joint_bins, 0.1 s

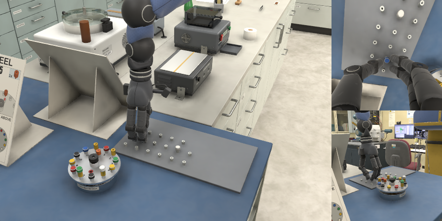R joints 82 26 -105 83 -66 -2 52, 824 -94 39, -1 10 -100, -9 99 10, 15, tips 0 -20 177, 15 18 178, -15 18 178. Torso joints 875. Base. Camera 490 667 659, 27 -79 -55, -95 -32 0

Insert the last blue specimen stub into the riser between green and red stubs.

128 128 128 128 128 128 128 25 128 128 128 128 128 128 128 128 128 128 128 128 128
